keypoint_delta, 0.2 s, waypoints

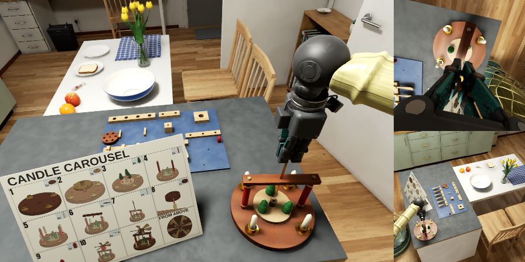R 199 437 378, 0 100 0, 0 0 -100, 6. Base. Camera 698, -2 69 73, 100 4 0

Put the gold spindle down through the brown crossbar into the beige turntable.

R500523500500500495500500504
